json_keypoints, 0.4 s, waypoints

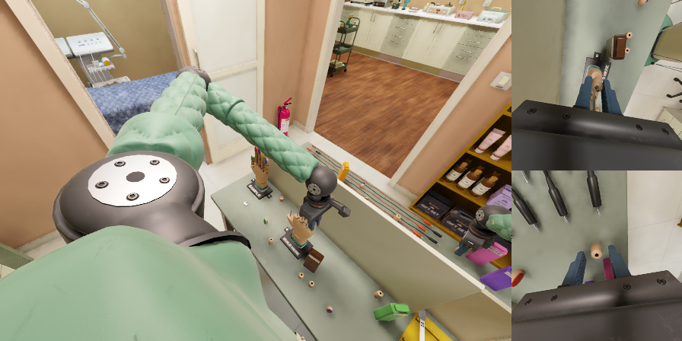R 984 -164 848, 0 -14 -99, 100 0 0, 40. L 489 230 1026, 0 -14 -99, -100 0 0, 17. Base. Head 53 46. Camera 115 68 1676, 41 55 -73, 80 -60 -1
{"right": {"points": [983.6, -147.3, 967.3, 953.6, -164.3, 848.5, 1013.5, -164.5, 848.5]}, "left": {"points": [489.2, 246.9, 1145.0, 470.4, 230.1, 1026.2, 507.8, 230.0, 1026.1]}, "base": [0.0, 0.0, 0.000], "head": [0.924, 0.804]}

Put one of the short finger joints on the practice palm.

{"right": {"points": [983.1, -147.3, 959.1, 953.3, -164.3, 840.2, 1013.2, -164.5, 840.3]}, "left": {"points": [488.4, 246.7, 1118.7, 478.5, 229.9, 999.9, 498.5, 229.8, 999.9]}, "head": [0.923, 0.802]}
